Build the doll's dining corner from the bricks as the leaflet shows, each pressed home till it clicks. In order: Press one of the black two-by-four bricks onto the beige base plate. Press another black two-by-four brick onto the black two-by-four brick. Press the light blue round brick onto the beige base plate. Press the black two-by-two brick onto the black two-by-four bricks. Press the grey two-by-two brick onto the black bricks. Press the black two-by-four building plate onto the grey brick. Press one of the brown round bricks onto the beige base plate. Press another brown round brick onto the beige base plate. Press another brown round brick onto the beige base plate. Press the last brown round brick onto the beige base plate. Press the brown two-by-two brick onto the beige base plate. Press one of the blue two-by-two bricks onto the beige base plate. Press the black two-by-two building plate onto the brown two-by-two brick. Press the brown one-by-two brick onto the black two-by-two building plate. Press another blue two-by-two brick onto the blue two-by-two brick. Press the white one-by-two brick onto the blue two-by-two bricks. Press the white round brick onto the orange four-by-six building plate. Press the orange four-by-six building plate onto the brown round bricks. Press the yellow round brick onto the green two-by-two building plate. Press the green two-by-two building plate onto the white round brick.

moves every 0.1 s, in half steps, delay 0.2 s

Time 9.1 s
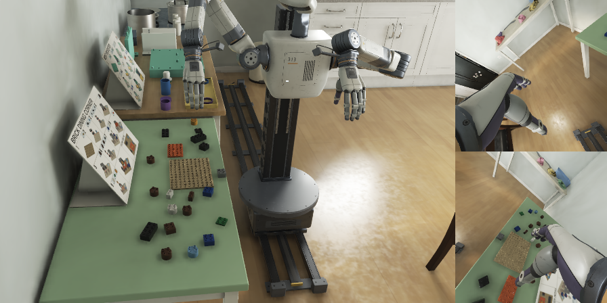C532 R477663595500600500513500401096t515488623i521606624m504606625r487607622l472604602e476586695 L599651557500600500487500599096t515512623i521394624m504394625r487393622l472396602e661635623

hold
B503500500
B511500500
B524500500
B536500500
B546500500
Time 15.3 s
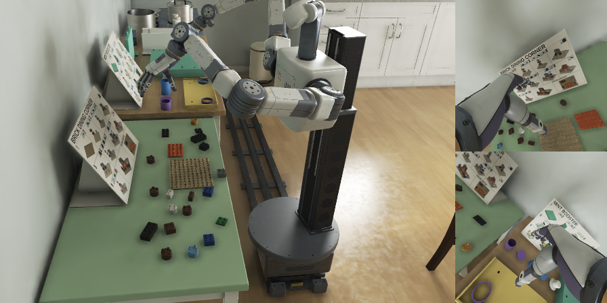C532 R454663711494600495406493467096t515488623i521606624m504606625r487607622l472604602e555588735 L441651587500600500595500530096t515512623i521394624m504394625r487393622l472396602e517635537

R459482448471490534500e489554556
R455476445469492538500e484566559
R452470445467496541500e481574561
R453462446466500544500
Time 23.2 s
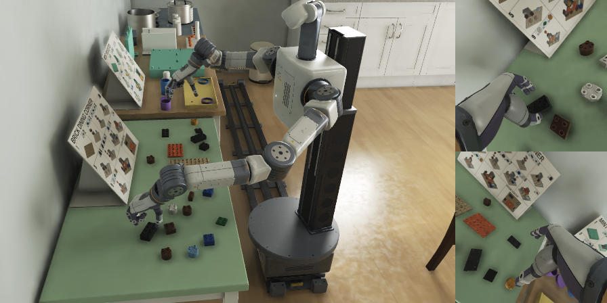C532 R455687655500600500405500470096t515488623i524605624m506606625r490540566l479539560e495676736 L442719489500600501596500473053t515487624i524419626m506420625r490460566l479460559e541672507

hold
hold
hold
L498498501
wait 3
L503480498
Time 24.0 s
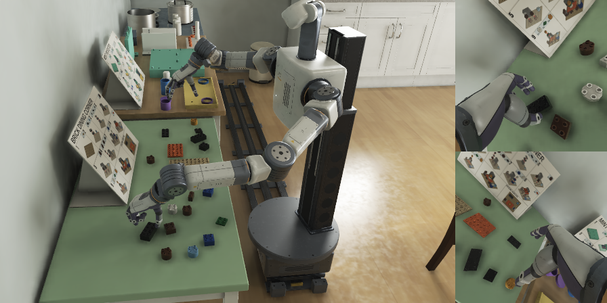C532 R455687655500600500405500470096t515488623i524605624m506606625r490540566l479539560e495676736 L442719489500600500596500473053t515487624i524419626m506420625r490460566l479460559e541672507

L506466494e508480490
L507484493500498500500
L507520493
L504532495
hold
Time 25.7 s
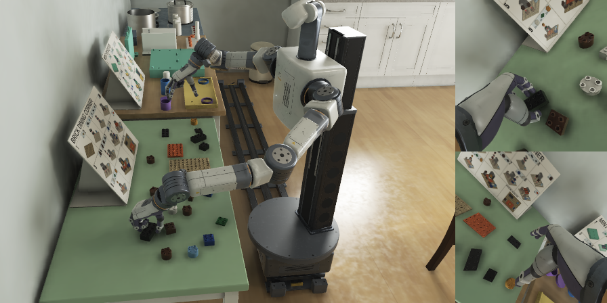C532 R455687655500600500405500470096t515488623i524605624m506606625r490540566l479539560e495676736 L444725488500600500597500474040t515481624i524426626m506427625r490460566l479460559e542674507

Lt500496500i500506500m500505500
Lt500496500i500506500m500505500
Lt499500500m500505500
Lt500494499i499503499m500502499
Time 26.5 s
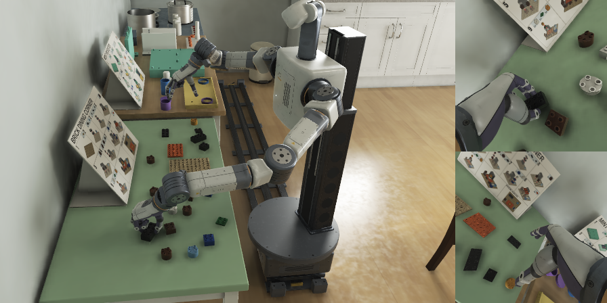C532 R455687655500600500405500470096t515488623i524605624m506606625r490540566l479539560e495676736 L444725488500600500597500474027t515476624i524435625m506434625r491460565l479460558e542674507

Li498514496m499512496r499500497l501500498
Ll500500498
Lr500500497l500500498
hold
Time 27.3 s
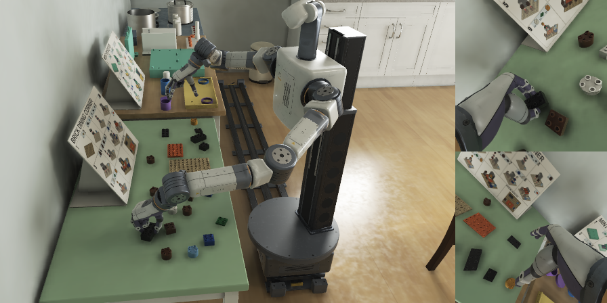C532 R455687655500600500405500470096t515488623i524605624m506606625r490540566l479539560e495676736 L444725488500600500597500474026t515475624i523435626m506434625r490459558l479460553e542674507

R500444500e496450498 L500444500e502450499
R500448500e496454498 L500448500e502452499
R500458500e499458498 L500456500r499498499e502456499
R502460499e500460500 L500460500e502460499
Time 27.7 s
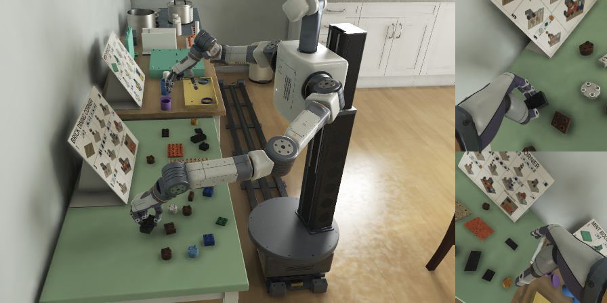C532 R455678655500600500405500470096t515488623i524605624m506606625r490540566l479539560e494669735 L444716488500600500597500474026t515475624i524435626m506434625r490459556l478459551e542667506

R502462499e500462500 L500462500e500462500
R500460500e500462500 L500462500e500462500
R500462500e502462499 L500462500e500462500
R500462500e503460501 L500462500e501462502
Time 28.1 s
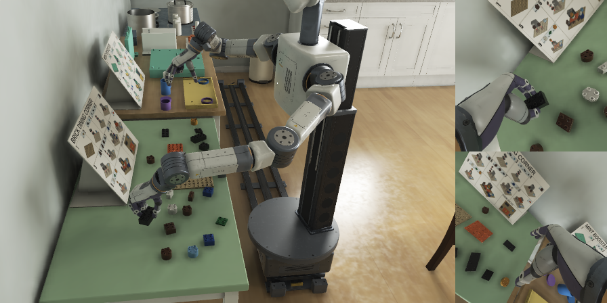C532 R455670655500600500405500470096t515488623i524605624m506606625r490540566l479539560e494661735 L444708488500600500597500474026t515475624i524435626m506434625r490457556l478458551e542659506

R500460500e503458501 L500460500e501458502
R500464500e505458504 L500466500e501458502
R500478500e505470504 L500478500e501470502
hold
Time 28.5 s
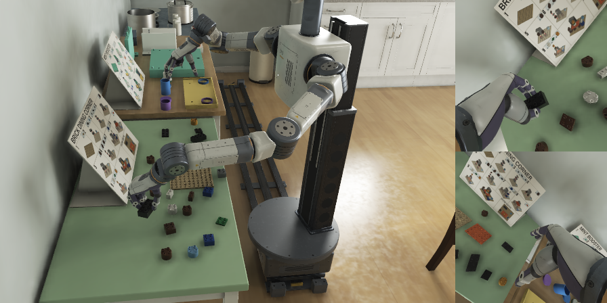C532 R455663655500600500405500470096t515488623i524605624m506606625r490540566l479539560e494653735 L444701488500600500597500474026t515475624i524435626m506434625r490457556l478458551e542651506

hold
hold
hold
hold
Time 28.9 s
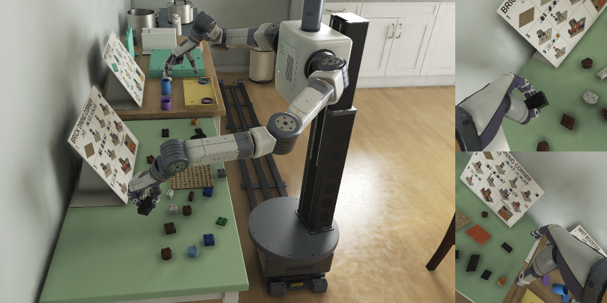C532 R455661655500600500405500470096t515488623i524605624m506606625r490540566l479539560e495650736 L444699488500600500597500474026t515475624i524435626m506434625r490457556l478458551e542648507

Rt500505501i500492501m500495500 L504502518500496500500
L507510542500492500500
Ri500493501m500495500 L515520575500488500500
Rt500505500i500498500m500495500 L521524595500484500500
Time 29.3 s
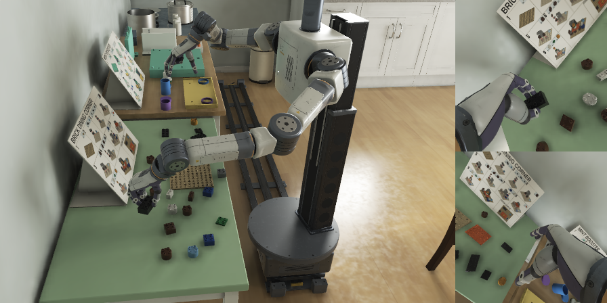C532 R455661655500600500405500470096t515490624i524601625m506604625r490540566l479539560e495650736 L444699490500600500597500475026t515475624i524435626m506434625r490457556l478458551e543648506

Rt500504501m500499500 L523526608500480500500
R502500499t500511502i500495501m500496501r500500498l500501498 L523528610503480501500
R506502494t500504501i500499500m500498500r500500499l500500499 L522530613503480501500
R514510484500496500500t500509501i500496501m500495500r500501498l500501498 L521530611503480501500
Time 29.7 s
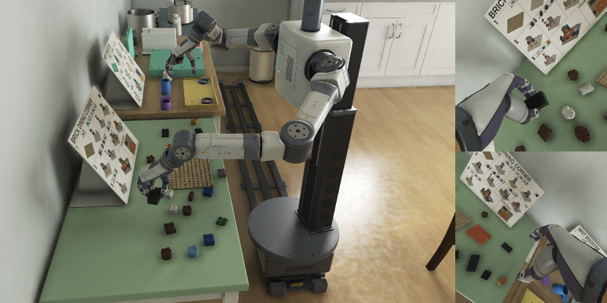C532 R455661655500600500405500470087t515496625i524596626m506599625r490540566l479539560e495650736 L448703507500600499599500486026t515475624i524435626m506434625r490457556l478458551e552651502

R522544475500490500500t500512500i499495500m500493499r500500497l500500497 L521528611502480499500e497514507
R530580468500482500500t500495499i500503500m501500500r500500501l500500501 L521528611502480499500
R534604463500478500500i500505499m500503500 L521528611502480499500
R534608463500476500500m500504500r500500502l500500502 L523530610502480499500
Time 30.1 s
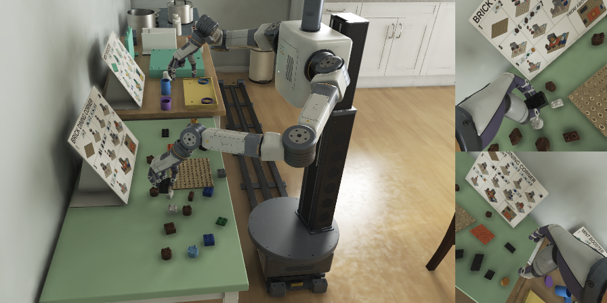C532 R458666652500600500406500466069t515508626i523591626m506593625r490540563l479539557e494651735 L452709529500600501600500499026t515475624i524435626m506434625r490457556l478458551e555655501

R534612463500476500500r500500501 L521532607502480499500
R534612463500476500500 L520536598502480499500
R534610463500478500500 L514540573
R532608464500478500500 L509538546500494500500
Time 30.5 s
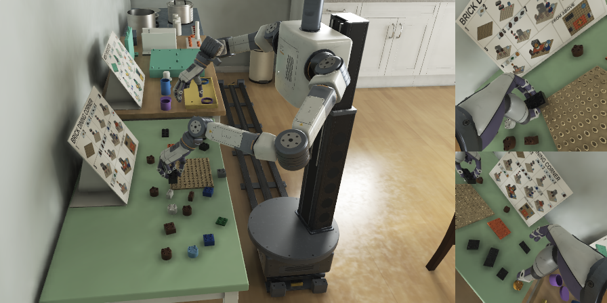C532 R464684646500600500411500454085t515497625i524597625m506597625r490540566l479539559e499660736 L456714547500600501599500511026t515475624i524435626m506434625r490457556l478458551e551661506

R530610465498476501500 L504526521
R528606469498478501500
R522590479500484500500e519530493 L500502500
R513566487e513520494
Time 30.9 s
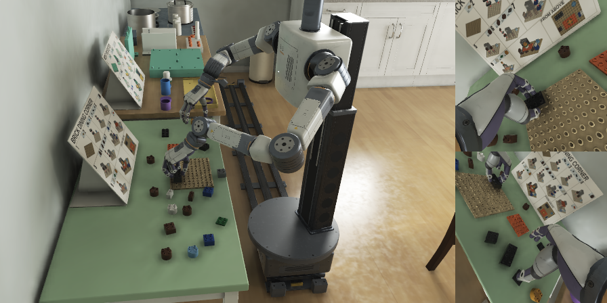C532 R471707638500600500421500439085t515497625i524597625m506597625r490540566l478539559e504669735 L458721558500600501599500517026t515475624i524435626m506434625r490457556l478458551e549667511

R504536495e506510499
hold
hold
R498498501
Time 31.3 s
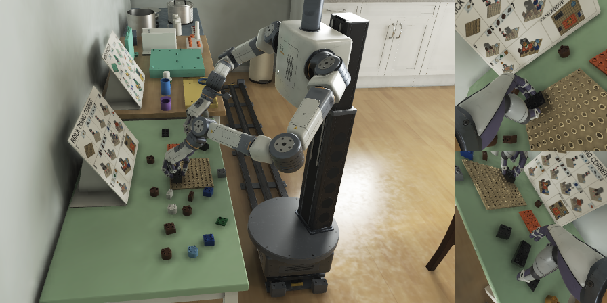C532 R473719635500600500424500435085t515497625i524597625m506597625r490540566l478539559e507673734 L458721558500600502599500516026t515475624i524435626m506434625r490457556l478458551e549667511

hold
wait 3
R499506494 L502500496
R498512489500498500500 L506502494498498501500
R501522490 L506502494
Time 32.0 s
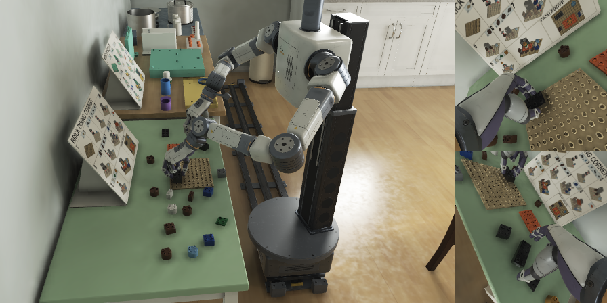C532 R473719636500600500424500435085t515497625i524597625m506597625r490540566l478539559e507673734 L458721558500600502599500516026t515475624i524435626m506434625r490457556l478458551e549667511

R500526496 L504502495
R500526500 L501502497
R500520500 L500504500
R502512499
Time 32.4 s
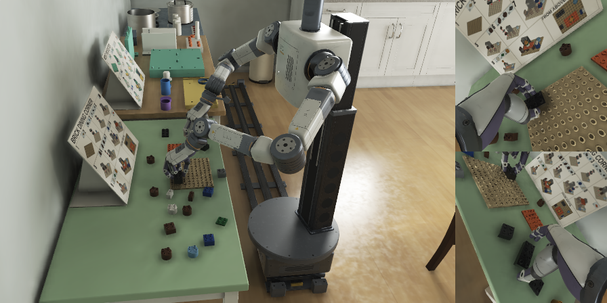C532 R473722634500600500424500435085t515497625i524597625m506597625r490540566l478539559e507675732 L459721557499600501598500517026t515475624i524435626m506434625r490457556l478458551e550667510

R500508500 L500506500
L500506500
L500510500
L501512502e498498501
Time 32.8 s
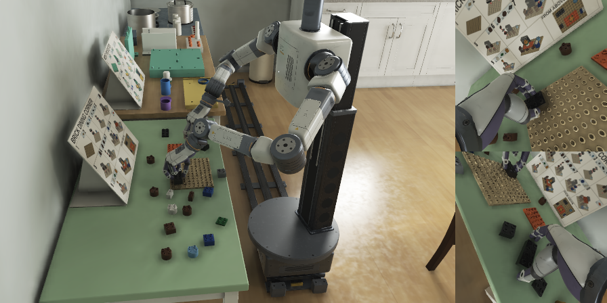C532 R473725634500600500424500435085t515497625i524597625m506597625r490540566l478539559e508676732 L458722557500600501598500517026t515475624i524435626m506434625r490457556l478458551e550667510

L501516502
L500524500
L500530500t503476492m500511495
L502530499
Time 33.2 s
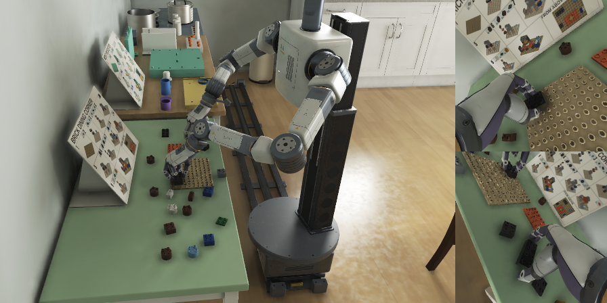C532 R473725634500600500424500435085t515497625i524597625m506597625r490540566l478539559e508676732 L458723557499600501598501517026t515476624i524435625m506434625r490457556l478458551e550667510

hold
L503516501
L503508501
L503504501
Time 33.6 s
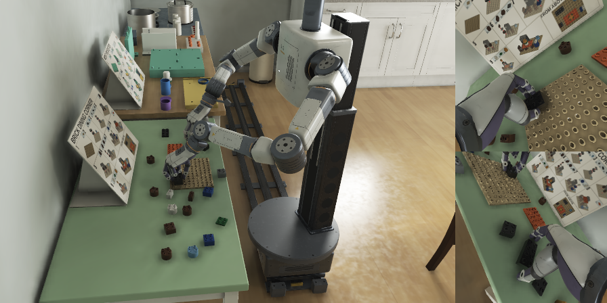C532 R473725634500600500424500435085t515497625i524597625m506597625r490540566l478539559e508676732 L458724557498600501598501517026t515477624i524436625m506436624r490457556l478458551e550667511

L503502501
hold
hold
Rt500504500i500495500m500495500 L500498500
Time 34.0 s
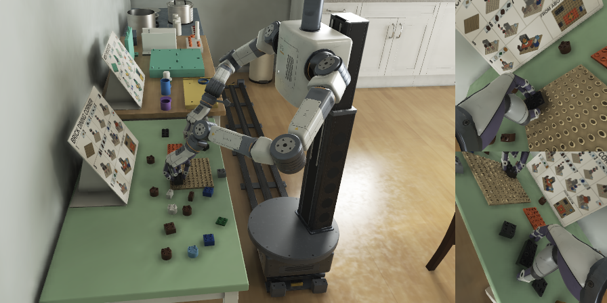C532 R473726634500600500424500435085t515497625i524597625m506597625r490540566l478539559e508676732 L458724557499600501598501517026t515476624i524436625m506435624r490457556l478458551e550667511

L500496500
R500500500t500504500i500495500m500495500 L500494500
Rt500504500i500495500m500495500 L500492500
Ri500495500m500495500
Rt500503500i500495500m500495500
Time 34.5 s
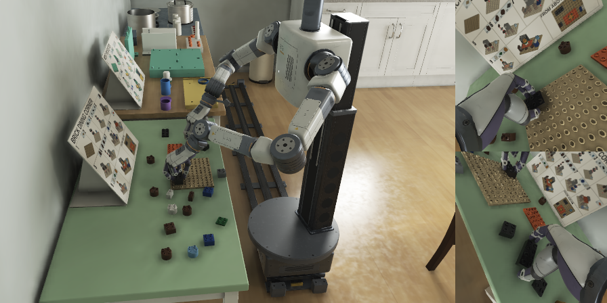C532 R473725634500600500424500435076t515501625i524592625m506592625r490540566l478539559e508676732 L459723557500600501598500517026t515476624i524436625m506435624r490457556l478458551e550667511

Rt500503500i500495500m500495500
Rt500503500i500495500m500495500
Rt500503500i500495500m500495500
Rt500504500i500495500m500495500
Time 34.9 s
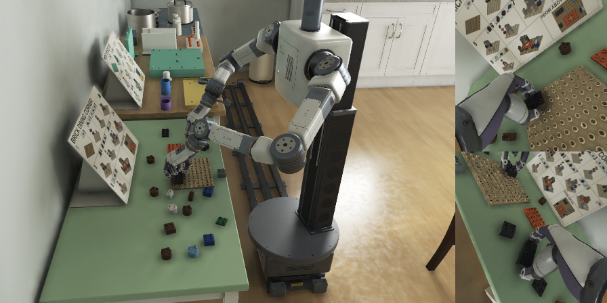C532 R473725634500600500424500435067t515504625i524586625m506586625r490540566l478539559e508676732 L459723557500600501598500517026t515476624i524436625m506435624r490457556l478458551e550667510

Rt500499500i500495500m500495500 Lt502475493
Rt500504500i500498500m500498500
Rt500515500i500495500m500495499r500501498l500500498
Rt501526498i499492499m500492498r500500497l501500497
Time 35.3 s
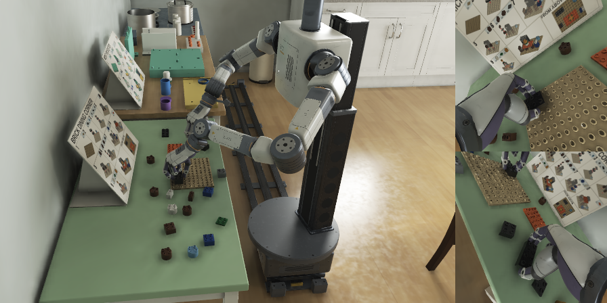C532 R473725634500600500424500435061t515504625i524581625m506581625r490540566l478539559e508676732 L459723557500600501598500517026t515476624i524436625m506435624r490457556l478458551e550667510

Rt501526497i499489498m500490497
Rt501526496i499487498m500487497r500500497l501501497
Rt501525497r500500497 L500500500499502503500
Rl500500498 L500502500
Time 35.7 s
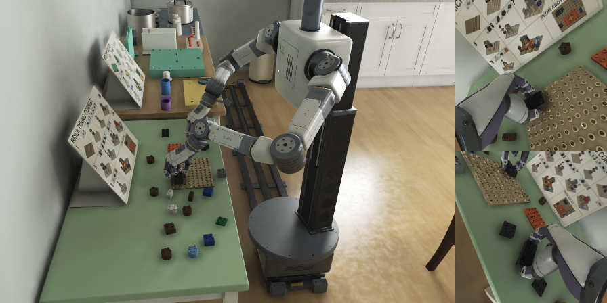C532 R473725634500600500424500435058t515508625i524581625m506581625r490540563l479539557e508676732 L459723557500600501598500517026t515476624i524436625m506435624r490457556l478458551e550667510

Rt502525497r500500497l500500498 L500504500
L500506500
Rr500501497l500501498 L500508500
L500510500
